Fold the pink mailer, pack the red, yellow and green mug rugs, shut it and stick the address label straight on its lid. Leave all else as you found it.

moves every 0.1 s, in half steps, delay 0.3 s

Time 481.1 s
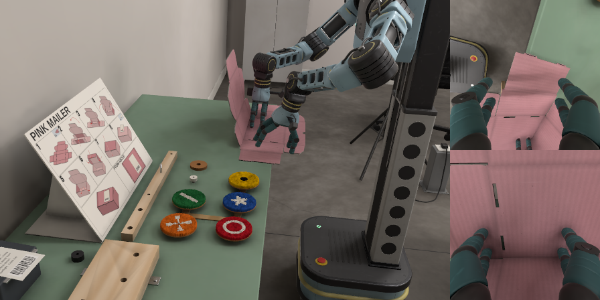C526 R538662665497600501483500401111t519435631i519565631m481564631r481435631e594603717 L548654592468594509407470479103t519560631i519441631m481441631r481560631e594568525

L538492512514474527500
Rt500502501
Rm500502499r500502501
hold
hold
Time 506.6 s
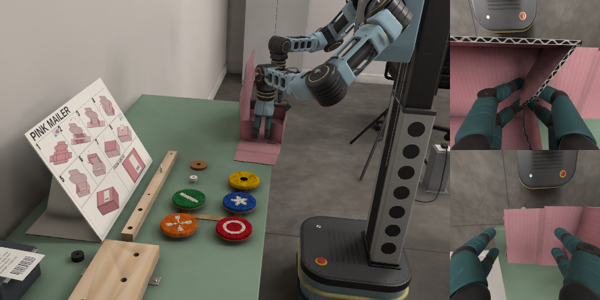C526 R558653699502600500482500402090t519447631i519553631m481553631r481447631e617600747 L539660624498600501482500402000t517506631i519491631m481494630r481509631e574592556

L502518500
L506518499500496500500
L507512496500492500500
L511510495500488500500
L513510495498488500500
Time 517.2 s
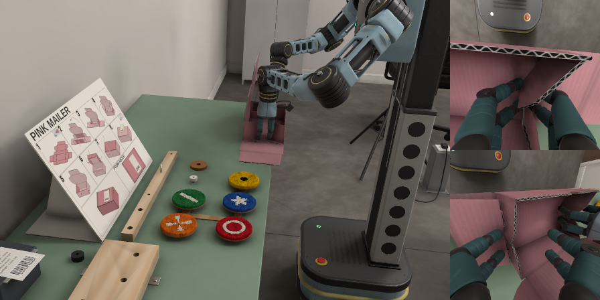C526 R547647669478583449486446417069t519456626i519541626m481541626r481459626e617599748 L541662624499600501493501400000t516505630i519491630m481494630r481509631e575594556

R534406560t500501499
R556424555498498498500t500503499
R584464542497496497500t500504500
R608508531495494495500
R616538525494494493500
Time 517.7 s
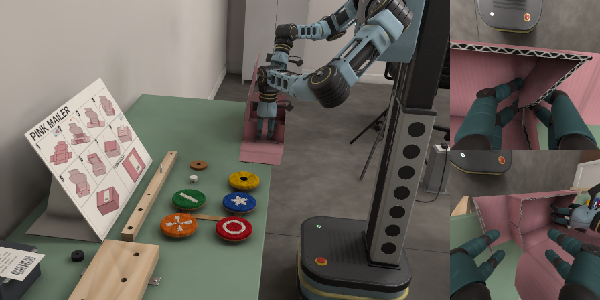C526 R552631680477583449487445417070t519455626i519541626m481541626r481459626e621590757 L541662624499600501493501400000t516505630i519491630m481494630r481509631e575594556

R609562526492494494500
R590582535490496494500
R572598545491496496500
R559608552491498498500
R544590547
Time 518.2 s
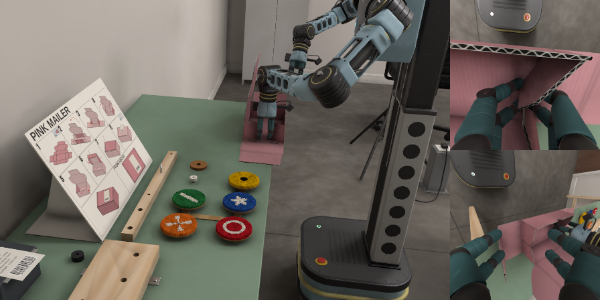C526 R574636687482581445488442419066t519458626i519541626m481541626r481459626e636574767 L541662624499600501493501400000t516505630i519491630m481494630r481509631e575594556

R528556531
hold
hold
hold
R500500498
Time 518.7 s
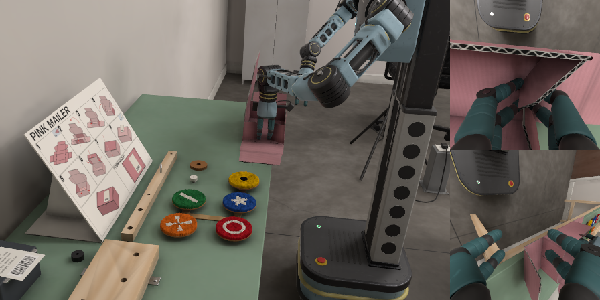C526 R584654695483579440488438422066t519458626i519541626m481541626r481459626e642568769 L541662624499600501493500400000t516505630i519491630m481494630r481509631e575594556

R499506496
R496540491496500499500
R493578485494500499500
R489606480492500500500
R487614478492500502500
R484612475492500502500 L505520497
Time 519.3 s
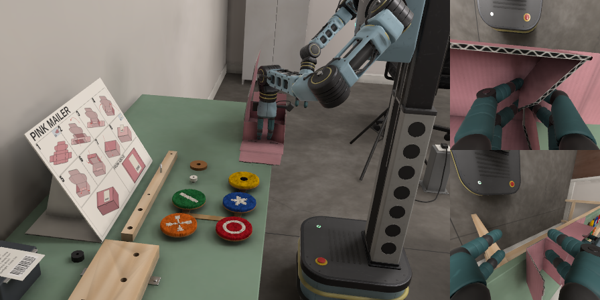C526 R584657695483578440488438423066t519458626i519541626m481541626r481459626e642574767 L541662624499600501493501400000t516505630i519491630m481494630r481509631e575594556

R476604475492500502500 L505522497
R463584474492500502500 L505524497
R450562479
R440536487498502500500
R436514496
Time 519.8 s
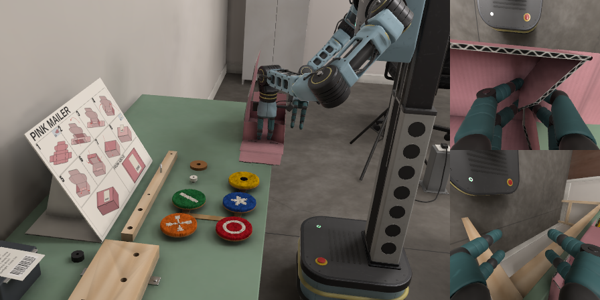C526 R580681690483573434489432428066t519458626i519541626m481541626r481459626e640595755 L541662624499600501493501400000t516505630i519491630m481494630r481509631e575594556

R453486502
R474462504
R492446502500500502500
R497440497496500501500m500501500
R498440490492500502500
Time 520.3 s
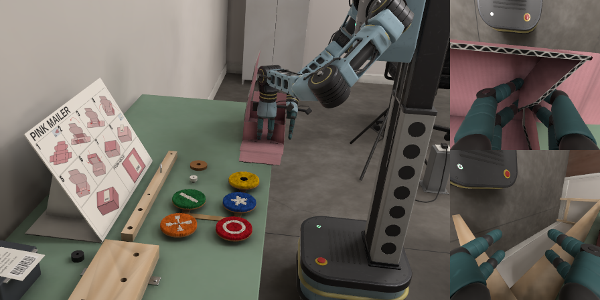C526 R569685688483572432489430429066t519458626i519541626m481540626r481459626e634600750 L541662624499600501493501400000t516505630i519491630m481494630r481509631e575594556

R497442486488500503500m500502500
R497444480484500502500m500503500
R497444476480498503500
R496446474480498503500
R495448470482500504500m500503499
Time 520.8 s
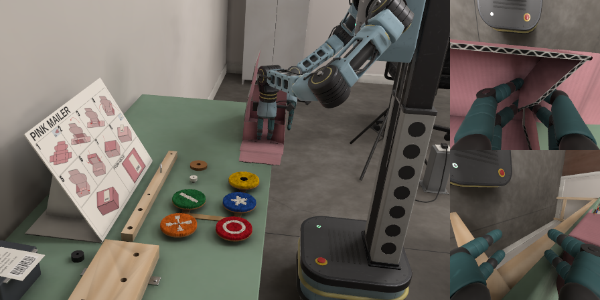C526 R568673687482569430489428432066t519458626i519541626m481540626r481459626e636595755 L541662624499600501493500400000t516505630i519491630m481494630r481509631e575594556

R494452464488500503500
R493456463m500504499
R495470470496500501500m500506500
R498484482m500509501
Rm500511501
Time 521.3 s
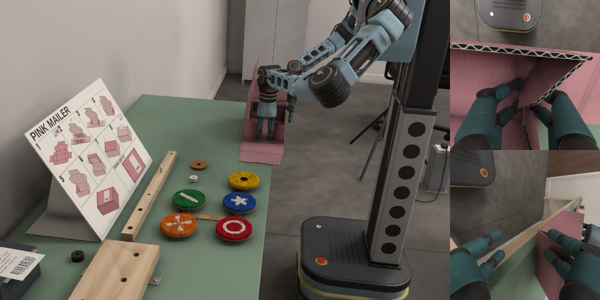C526 R567662681481560422491420441066t519458626i519541626m481536625r481459626e637594756 L541662624499600500493500400000t516505630i519491630m481494630r481509631e575594556

R499500496m500512501
R500510508502498500500m500513501
R503522524504498499500m500514501
R504530534506500499500m500513500
R505534540m500510500e503494503
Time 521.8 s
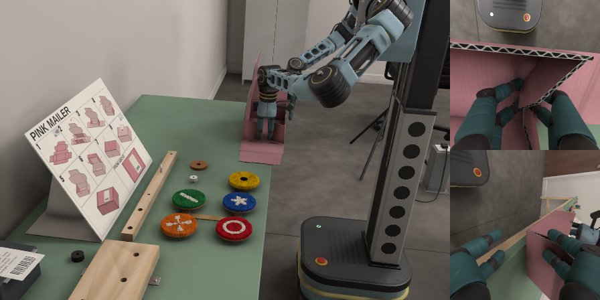C526 R567659679480558421491419442066t519458626i519541626m481536625r481459626e637594756 L541662624499600500492500400000t516505630i519491630m481494630r481509631e575594556

R505536542506500499500m500505500
R507534539m500502500
R504524528m500499500
Rm500497500
Rm500494500
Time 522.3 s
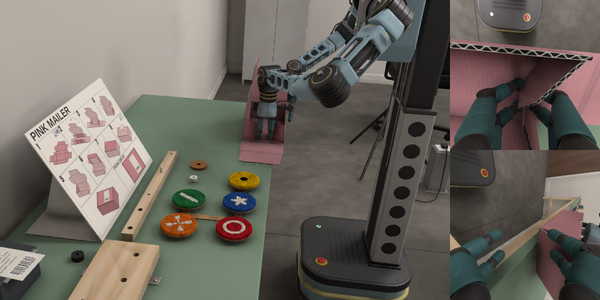C526 R568665687481560423490420440066t519458626i519541626m481549626r481459626e638593756 L541662624499600501492500400000t516505630i519491630m481494630r481508631e575593556

R500502500m500493500
hold
hold
Rm500498500
R501492506504500499500 L505522497500500502500
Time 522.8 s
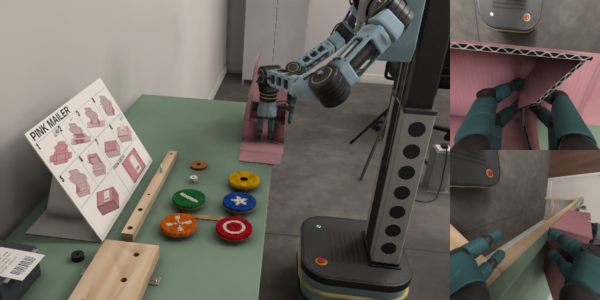C526 R568668689481561423490421440066t519458626i519541626m481544626r481459626e638594756 L541662624499600501492500400000t516505630i519491630m481494630r481508631e575593556

R506472527508500500500 L505522497499500506500
R510450551514500499500 L506520499500500510500
R513434565516500498500 L508518498501500514500
R502430563516502498500 L507518496503498514500
R472440547513506501500 L507516496504498516500
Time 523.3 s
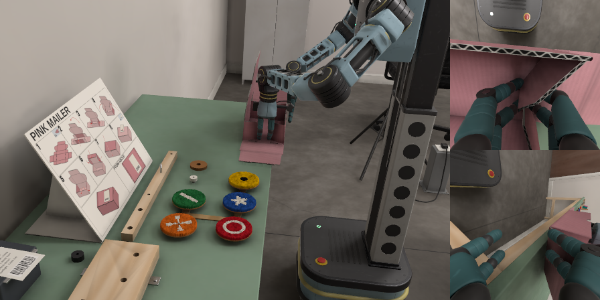C526 R568666691481563424490422438066t519458626i519541626m481541626r481459626e638592758 L541662624498600501492500400000t516505630i519491630m481494630r481509631e575593556

R437456529508510506500 L505516497503500514500
R409474517505512511500
R406488509503512514500 L506518499499500506500
R433496505502510510500
R466498502501506506500
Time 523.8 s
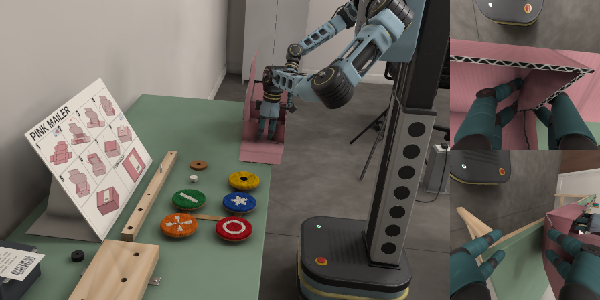C526 R564653703477570432488429430066t519458626i519541626m481541626r481459626e638580765 L541661624489599502492502400000t517505630i519490630m481494629r481509631e577593553

hold
hold
hold
R497486470496500501500 L505516497502500508500
R492470440490500502500 L505516497501500512500
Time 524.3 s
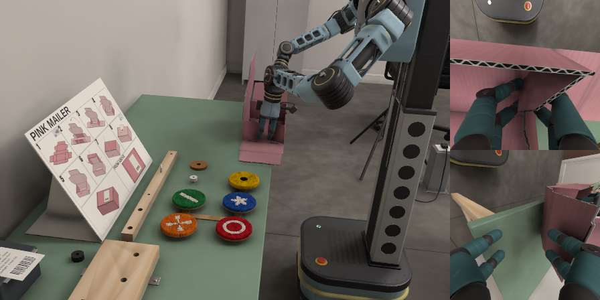C526 R553652705470569434489429430066t519458626i519541626m481541626r481459626e635584763 L541661624489599502492501400000t517505630i519491630m481494629r481509631e577593554

R489460416482500504500
R488460410476500503500e484526483
R488470410470498503500
R488478412466494502500
R487486417467494501500
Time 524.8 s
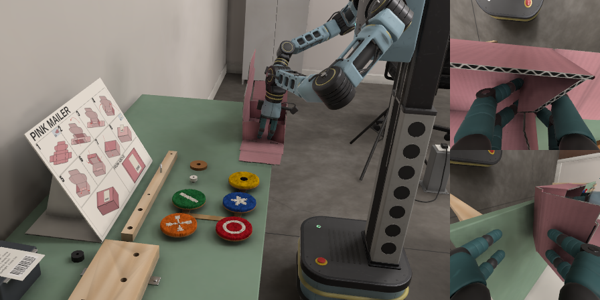C526 R551648695469565430490425435066t519458626i519541626m481541626r481459626e634587761 L541661624485599503492502400000t517505630i519490630m481494629r481509631e578593553

R488492421479494499500
R490498428503496495500
R492504436529496493500 L504518499500500502500
R495508450546498494500 L503514497499500496500
R496514464555500491500 L502512498497500488500
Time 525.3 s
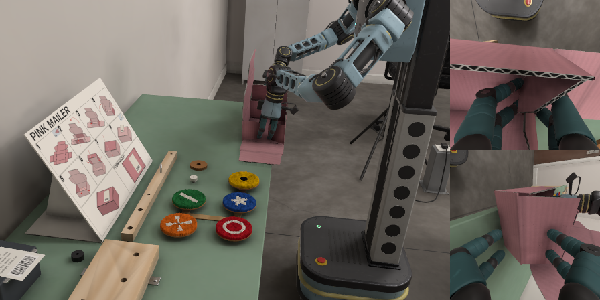C526 R548644677472549418492413451066t519458626i519541626m481541626r481459626e629596754 L541661624485599503492502400000t517505630i519490630m481494629r481509631e578593553

R497522476558502493500 L502508498496500482500
R496528484556502493500 L502504500496500481500
R496522493540502495500 L502502500
L502502500499500494500
hold
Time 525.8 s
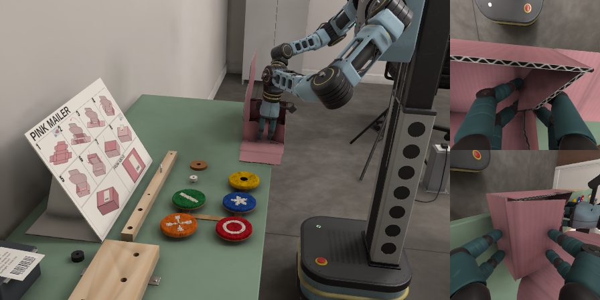C526 R547647669477575438488435425067t519459626i519542626m481541626r481459626e617596751 L541661624494600501492501400000t517505630i519490630m481494629r481509631e576593555

hold
Ri500499501
Ri500498501
R501506496504500499500t500506492i500498500m500494492r500506492 L503500497t502481490i500528484m500524486r500473484
R498514492510500500500 Lt502472481i500540469m500536472r500461469
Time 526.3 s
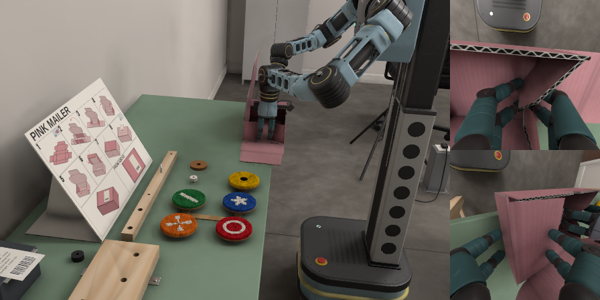C526 R547650668478583449487445417067t519459626i519542625m481541626r481459626e614596749 L541661624498600500492500400000t517505631i519490631m481494629r481509631e575593556

R498522490514498499500t500506493i500499500 L502498498t502470477i500543463m500539466r500458463
R498528490516500498500t500506494m500494494r500505494 Li500544462r500458463
R498534490518500498500t500507494m500493494r500507494
R499528494518500498500t500506495 Lt503471478m500538466
R500522498516500498500m500495495r500505495
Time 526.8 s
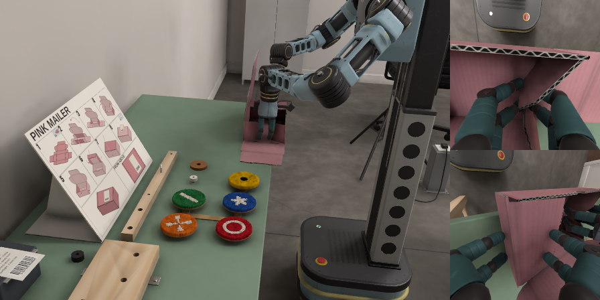C526 R547651668479585452487449415062t519465618i519543625m481535618r481465618e613597748 L541661624498600500492500400000t516504630i519491630m481495629r481508631e575593556

R500520502516500498500t500498501m500496496r500503496
R500520502516500498500m500501500r500503497
R501520504518500498500m500501501r500503497
R501520506516500498500t500499501m500502502r500503498
R501518504514502497500r500504499
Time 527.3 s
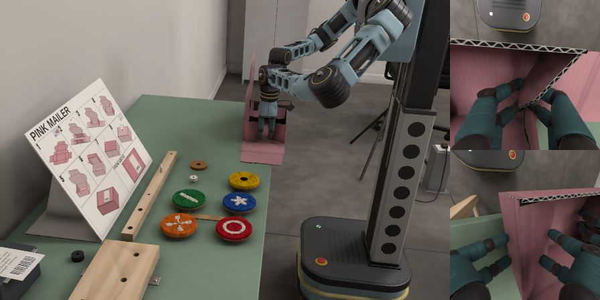C526 R546657667481591464486461409055t519470614i519541626m481527611r481473611e609599742 L541661624498600500492500400000t516504630i519491630m481495629r481508631e575593556

R501518506516500496500r500505500
R503518505521500493500r500505500
R504520509528498489500r500505500
R505522511535498484500r500505500
R505524511537498483500r500505500
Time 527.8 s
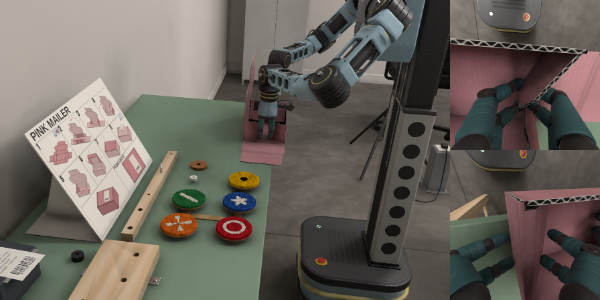C526 R546661668482595473486471405055t519469615i519541626m481529613r481478609e607600740 L541661624498600500492500400000t516504630i519491630m481495629r481508631e575593556

R502522510539500481500r500505500
R504520509533500484500r500505500
R504526509528500487500i500497500m500499500r500501499
R504528509521500493500t500509497i500478498m500487495r500509493
R506530507t500517491i500460490m500476486r500517484
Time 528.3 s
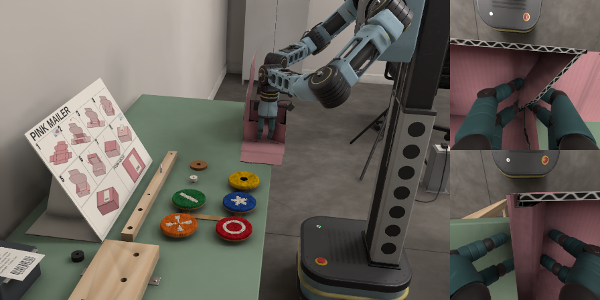C526 R547664670495600498485497401058t519469615i519544624m481529613r481485610e598600730 L541661624498600500492500400000t516504630i519491630m481495629r481508631e575593556

R506532509t500522487i500450481m500471479r500522478
Rt500514491i500451482m500475482
R504530509t500506497i500463486m500479484r500521480 Lr500458465
Rt500511492i500488490m500482487r500520489
Ri500488478m500483488r500527486
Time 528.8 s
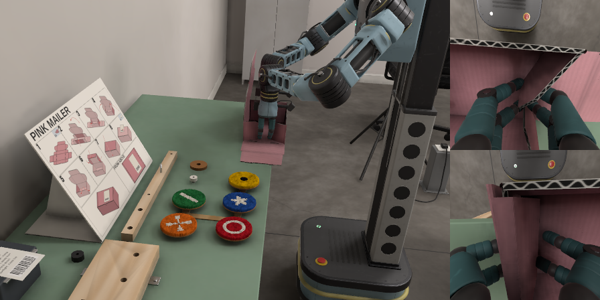C526 R547665671498600503484502401017t519486606i519520616m481518608r481488606e596600728 L541661624498600500492500400000t516504630i519491630m481495629r481508631e575593556

Rt500509492
Rt500507493m500483486
hold
Rt500505495i500489487m500485489r500519488
R503516497505498497500t500502499i500496497m500494497r500507497
